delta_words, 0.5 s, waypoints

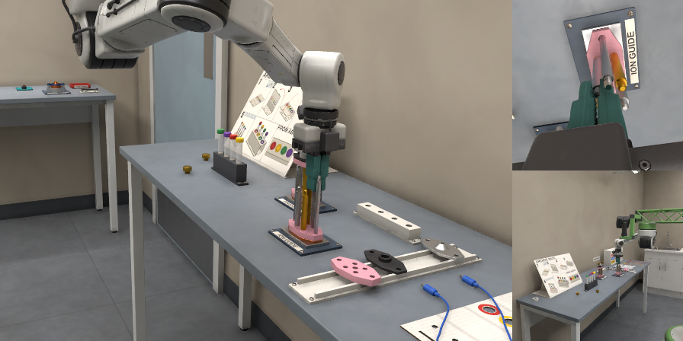R 132 321 1041, 0 100 0, -89 0 -46, 7. Base. Camera 1277, 1 27 96, 100 -3 0

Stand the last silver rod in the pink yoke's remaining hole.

R right 1 down 6 tipaway 0 open 15 B500500500
